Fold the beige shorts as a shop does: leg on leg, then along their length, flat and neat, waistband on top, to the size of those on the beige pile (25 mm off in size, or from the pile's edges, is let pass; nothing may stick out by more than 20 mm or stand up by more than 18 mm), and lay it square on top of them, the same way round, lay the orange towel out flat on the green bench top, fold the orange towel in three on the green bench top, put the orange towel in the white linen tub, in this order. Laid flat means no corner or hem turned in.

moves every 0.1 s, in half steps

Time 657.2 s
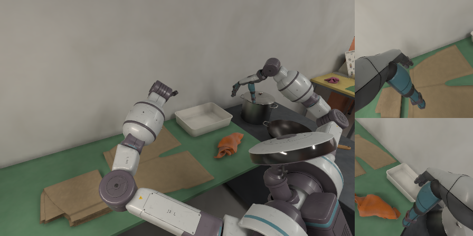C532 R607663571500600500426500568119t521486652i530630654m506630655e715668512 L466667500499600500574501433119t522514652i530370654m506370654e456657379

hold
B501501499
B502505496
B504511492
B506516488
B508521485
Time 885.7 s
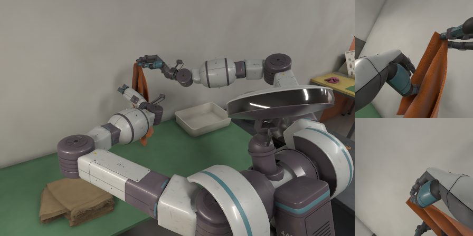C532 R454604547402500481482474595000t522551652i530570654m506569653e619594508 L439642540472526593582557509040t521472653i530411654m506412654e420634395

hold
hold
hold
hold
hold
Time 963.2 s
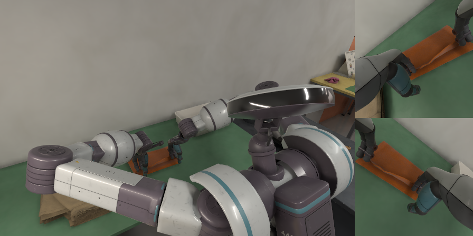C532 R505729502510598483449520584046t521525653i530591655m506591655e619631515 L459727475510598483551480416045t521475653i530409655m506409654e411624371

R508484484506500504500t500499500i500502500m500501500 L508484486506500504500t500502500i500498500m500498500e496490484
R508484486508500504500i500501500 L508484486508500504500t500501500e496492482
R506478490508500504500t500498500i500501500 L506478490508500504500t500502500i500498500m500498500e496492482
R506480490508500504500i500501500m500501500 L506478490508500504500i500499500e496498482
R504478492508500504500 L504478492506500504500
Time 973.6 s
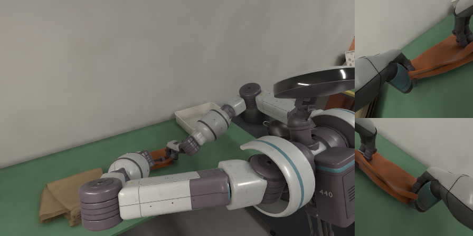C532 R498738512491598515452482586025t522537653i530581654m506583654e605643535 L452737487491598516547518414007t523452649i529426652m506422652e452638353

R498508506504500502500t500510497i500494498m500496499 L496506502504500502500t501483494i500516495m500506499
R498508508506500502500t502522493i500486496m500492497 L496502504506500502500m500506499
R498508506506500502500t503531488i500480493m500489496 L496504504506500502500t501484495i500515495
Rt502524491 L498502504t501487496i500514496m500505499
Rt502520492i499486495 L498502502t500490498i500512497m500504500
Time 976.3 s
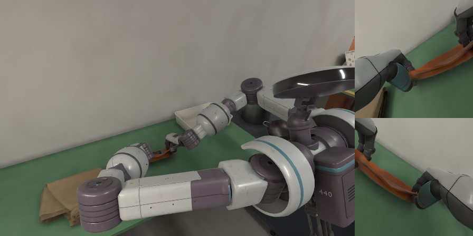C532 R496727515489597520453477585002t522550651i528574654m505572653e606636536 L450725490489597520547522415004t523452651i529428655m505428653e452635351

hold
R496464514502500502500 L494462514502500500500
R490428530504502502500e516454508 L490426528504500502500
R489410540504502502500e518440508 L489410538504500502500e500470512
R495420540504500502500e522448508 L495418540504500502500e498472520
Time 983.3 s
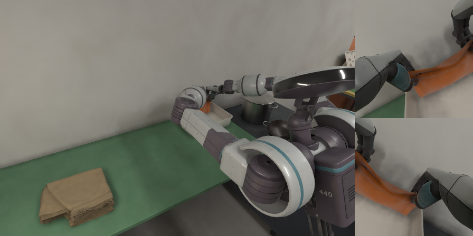C532 R567710651483595527451468581002t523550651i528574654m506571653e675630548 L522708624483595528548532419003t523452651i529427655m505428654e512637479

R510532482498500498500 L512536482498498498500
R514536476 L512534476
R514530474498500498500 L514528474498500498500
R516530474496500498500 L514528474496500498500t502473489
R514526474496500498500 L516530474496500498500
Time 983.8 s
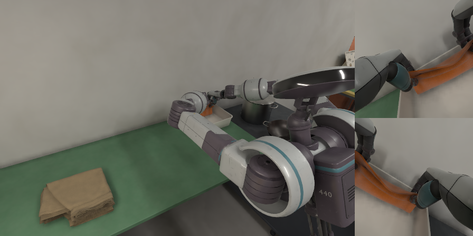C532 R571718645485596525451471582002t523550651i528574654m506571653e679634548 L525716618485596525550530418003t523452651i529427655m505428654e509641478

R516528474496500498500 L516530474496500498500
R516530474496500498500 L514528474494500498500e492500494
R514528476494500498500 L514526474494500496500m501510496
R514526476494500496500 L514524476494500496500
R514526476494500496500e508496498 L514528476494500496500
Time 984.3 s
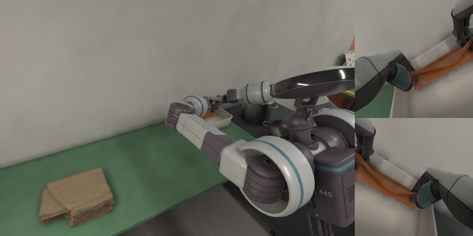C532 R575725638488597521450475583002t523550651i528573654m506571653e684636547 L530724611487597521550525417003t523452652i529427655m506428654e506643476

R512526476494500496500 L514524478494500498500
R512524478494500498500 L514524478494500498500
R514526478494500496500t503527488 L512524478494500496500
R512522482494500496500 L510522480494500496500
R508518484494500498500 L510520482494500496500
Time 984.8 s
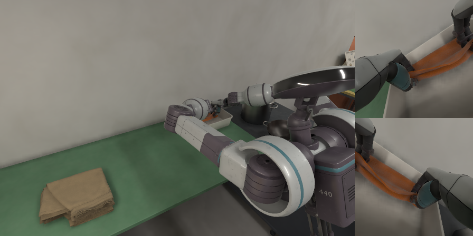C532 R578732633490598516449481584002t523550652i528573654m506571653e686636546 L533730605490598516551519416003t523452652i529428655m506429654e505645475

R508516484494500498500 L510518486
R508516486496500496500 L508514488496500498500i500524490e498500498
R508514488496500496500 L506512488496500498500e498498500
R508512488496500498500 L506512488496500498500e498500500
R506510490496500498500 L504512490496500498500t503472488
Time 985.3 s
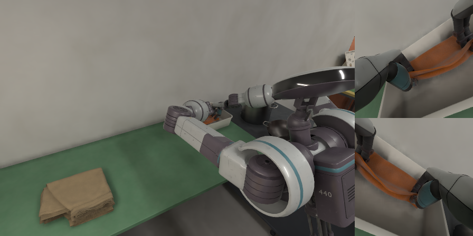C532 R580735629492599513449485585002t523550652i528573654m506571653e687637546 L535733602492599513551515415003t522452652i527428655m506429654e504646474

L502506494
hold
hold
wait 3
R502500498498500500500t502525490i501481493m500493497e498490500 L502500498498500498500t503475489i502522491
R502500496496500498500t501512496i501488497m500497499 L504500496494500496500t501486495i502513495m500504498
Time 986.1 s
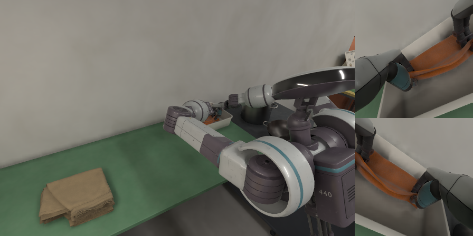C532 R581736628493599512449487585002t523550652i529573654m506571653e687636546 L535734601493599512551514415003t522452652i528428655m506429654e504646474

R502498496494500496500t499496500i501500499m500503500 L504498496494500496500t499503500i502500499m500497500
R504502494494500496500t498493501i501500500m500502501 L502500496494500498500t498505501i500499500m500498501
R504500496494500496500t498490501i500504500m500506501 L502498496494500498500t498509501i500495499m500495500
R502498496494500496500t498493501i500503500m500504501 L502498496494500496500t498505501i500498500m500497501
R502496496494500498500t499492500i500506500m500507500 L502498496496500496500t498508500i500494499m500494500
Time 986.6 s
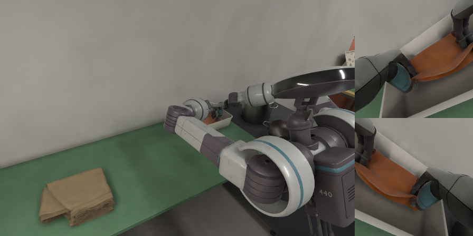C532 R582736627496600507449492585015t521540653i530576655m506576654e685633547 L537734600496600506552507415016t522461653i530424654m506424654e504646474

R502498494494500498500t500499500i500501500m500502500 L502498494496500498500t499502500i500498500m500498500
R502500494494500496500t500497500i500503500m500503500 L504498494494500498500t500504500i500496500m500496500
R502500494 L504498496494500496500t501500500i500499500m500498500
R504500496496500496500t500495500i500505500m500505500 L502500496494500496500t501504500i500496500m500495500
R504498496494500496500t500499500i500502500m500501500 L502500494t500501500i500499500m500499500
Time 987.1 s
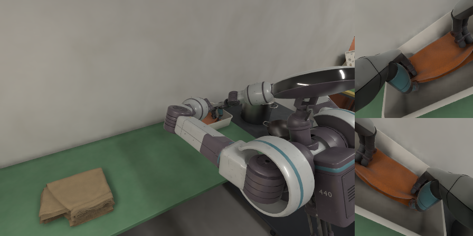C532 R582736625499600502449498586025t521535653i530580654m506581654e685632547 L537734598499600502552502414025t521465653i530420654m506419654e504646474

R502496496494500498500t500497500i500504500m500504500 L504498494496500498500t500504500i500496500m500496500
R502498494494500498500i500501500m500501500 L502498494494500496500t500501500i500499500m500499500
R504498496t500495500i500505500m500504500 L502496496494500496500t500505500i500495500m500495500
R502498498496500496500t501498500i500501500m500501500 L502496498496500498500t500501500i500499500m500499500
R502496498496500496500t501496500i500504500m500504500 L502496498496500498500t500504500i500496500m500496500
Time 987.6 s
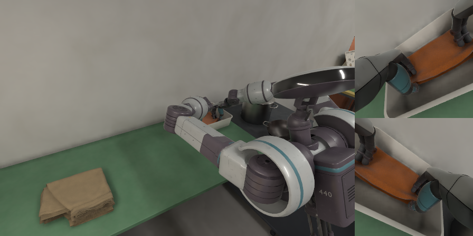C532 R583735624501600498449503586034t521531653i530585654m506585654e684631547 L538733597501600498552497414034t521469653i530415654m506414654e504645474

R500494498t500499500i500501500m500501500 L502494498t500501500i500499500m500499500
R502492498498500500500t500496500i500504500m500504500e498486500 L500492498498500498500t500505500i500495500m500496500
R502488498498500500500t500493500i500507500m500506500e500490500 L500488500t500507500i500493500m500493500
R500484498t500491500i500508500m500508500e500488500 L500484500t500508500i500492500m500492500
R502482498i500506500e506492498 L502482498e498482500
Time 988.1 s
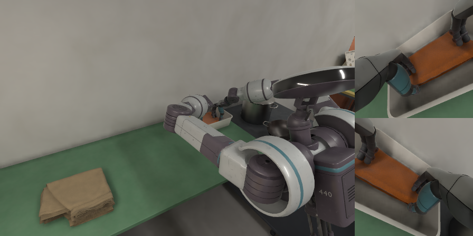C532 R583733624502600496449505586044t521526653i530591654m506590654e684629547 L538731596503600496552495414045t521475653i530409654m506409655e504644474

R502476498 L502478496
R502472498t500499500 L502472498
R500470498 L502470498
R500466498502500500500 L500466498500500502500
R502464498 L500464498502500502500
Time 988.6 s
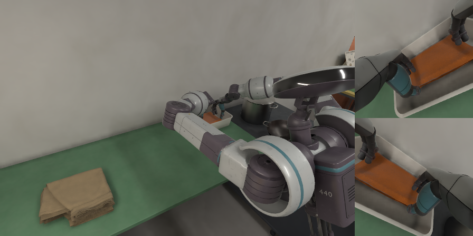C532 R584725623502600497449504586054t521521653i530595654m506595654e687626546 L538723596502600496552496415053t521478653i530405654m506405655e502639474

R502464496t500499500i500501500m500501500 L502464496t501501500i500499500
R502462496502500502500e514478494 L504462496502500502500m500499500e492472494
R504462494504500502500m500502500 L504462494504500502500e492470496
R506458492506500504500t500499500i500501500 L504460492504500502500t500502500i500499500
R506458490t500499500i500502500 L504458492504500502500i500499500m500499500
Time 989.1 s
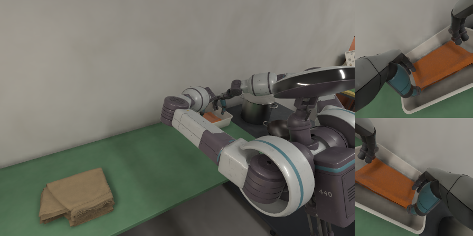C532 R584716622501600499449501586055t521520653i530596654m506596655e691621544 L539714595500600499552499414055t522479653i530404654m506404655e500633472

R506454490504500502500t500498500m500501500 L506454490506500502500t500502500i500498500m500498500
R506454488504500502500 L508454488506500504500
R506452486506500504500i500501500m500501500e528480488 L506450488504500504500t500502500e490464490
R508450488m500501500e526478488 L508452488504500502500e492464492
R506468492502500502500e516486492 L504470492
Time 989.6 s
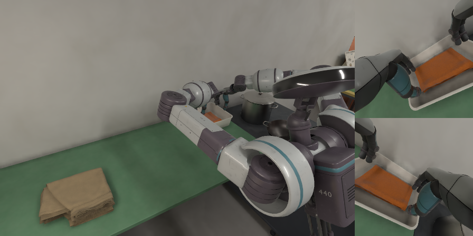C532 R586704619498600504449495586059t521518653i530598654m506598655e698616542 L541702592498600504552505414059t521482653i530402654m506402655e497625469

L502490496
hold
hold
hold
hold
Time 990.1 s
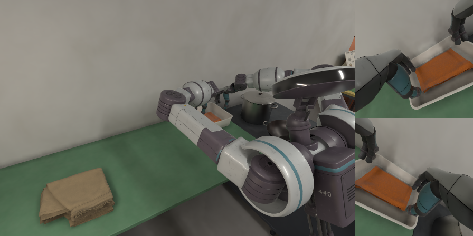C532 R586701619497600504449495586059t521518653i530598654m506598655e699616541 L541699591498600504552505415060t521482653i530402654m506402655e496624469

R502498498 L502498500
R502498498 L502498500
hold
hold
hold
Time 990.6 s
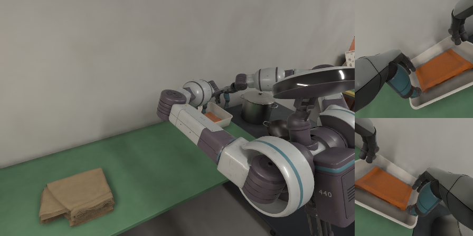C532 R587701619497600504449495586059t521518653i530598654m506598655e699616541 L542699591498600504552505414060t521482653i530402654m506402655e497624469

R500496490t500498500i500501500m500501500 L496496488t500501500i500498500m500499500
R500492480502500500500 L492492476502500502500
R502488472t500497500i500503500m500503500 L489488466t500503500i500497500m500497500
R503486466502500502500t500499500i500502500m500501500 L489486458502500502500t500501500i500499500m500499500
R503484462502498502500t500496500i500504500m500504500 L487484452t500504500i500497500m500496500
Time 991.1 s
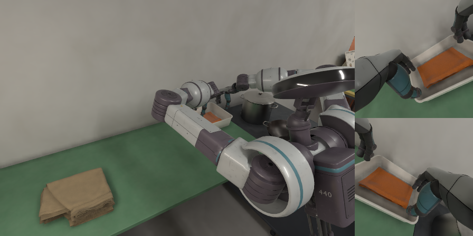C532 R587698612496600506449493586064t521516653i530600654m506600655e703615540 L539696584496600506552508415064t521484653i530400654m505400655e491622465

R503484458504500502500t500499500i500501500m500501500 L483486448502500502500t500501500i500499500m500499500e463478461
R503480454504500502500t500496500i500504500m500504500 L483484442502500502500t500504500i500496500m500495500
R501480450t500499500i500501500m500501500 L481480438502500502500t500501500i500499500m500499500
R503480448502500502500t500496500i500504500m500504500e528494486 L481480434502500502500t500504500i500496500m500496500
R503478444504500502500t500499500i500501500m500501500e526492486 L479480434502500502500t500501500i500499500m500499500
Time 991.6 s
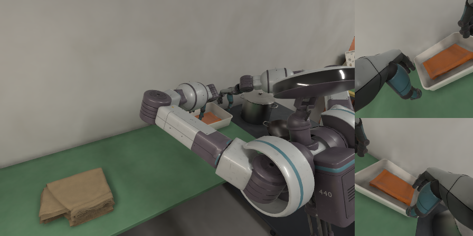C532 R587693600494599509449489585072t521512653i530604654m506604655e710614537 L535692568494599510551511415071t521488653i530396654m505396655e481618453

R505478442504500502500t500496500i500504500m500504500e526496486 L479480430502500502500t500504500i500496500m500496500
R503474444t501499500i500501500m500501500e526492486 L477476430502500502500t500501500i500499500m500499500
R505478442502500502500t501495500i500504500m500504500 L479478428502500502500t500504500i500496500m500496500
R505478444504500502500t500498500i500501500m500501500 L477478430502500502500t500501500i500499500m500499500
R503480444t500495500i500504500m500504500 L479480430502500502500t500505500i500496500m500496500
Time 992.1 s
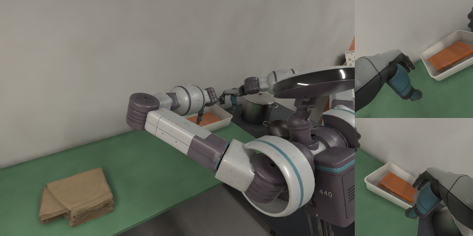C532 R588687586492599513449485585079t521508653i530608655m506607655e717614533 L530687551492599513551515415078t521491653i530393654m505392655e470614438

R503478444502500502500t500499500i500501500m500501500 L479478432504500502500t500502500i500499500m500499500e467484439
R503478446504498502500t500496500i500504500m500505500e516492488 L479480434t500505500i500496500m500496500e471480440
R503478448t500499500i500502500m500502500 L481482436502500502500t500501500i500499500m500499500e473488442
R503480454502500500500t500495500i500505500m500505500 L483482440t501504500i500495500m500496500e477490446
R503484458502500502500t500498500i499502500m500501500 L483484446502500502500t501501500i500498500m501499500e481490450
